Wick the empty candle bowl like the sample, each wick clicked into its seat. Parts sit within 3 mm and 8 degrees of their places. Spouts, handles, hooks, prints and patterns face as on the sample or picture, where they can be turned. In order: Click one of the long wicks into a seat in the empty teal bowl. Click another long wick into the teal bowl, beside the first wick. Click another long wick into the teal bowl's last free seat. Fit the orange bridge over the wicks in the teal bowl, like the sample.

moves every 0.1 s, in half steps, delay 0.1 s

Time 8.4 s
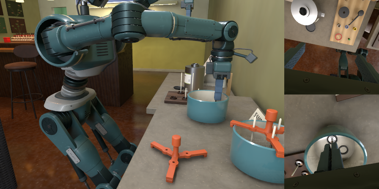C518 R564556405500600499474499404003e493495381 L565491543501600500474500403110e501457575

hold
R500496500502500501510
R500498500502500501509
hold
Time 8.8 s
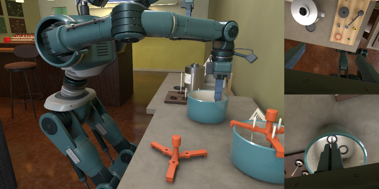C518 R564556405500600500473500404006e492495381 L565490543501600500474500403110e501457575

R500500500
R500492500500500500510
R498476499
R498456499
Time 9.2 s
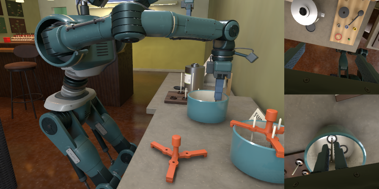C518 R564555404500600500473500404015e492494381 L565490543501600500474500403110e501457575

R500438500
R500432512e500464514
R495434533e503462521
R491450561e507470526
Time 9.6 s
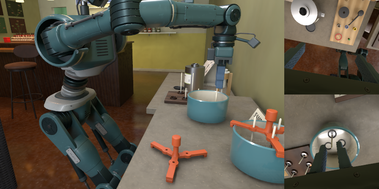C518 R564545404500600500473500404022e492489383 L565490543501600500474500403110e501457575

R490474586499498502500e512480534
R487492601
R487500606
R487502606
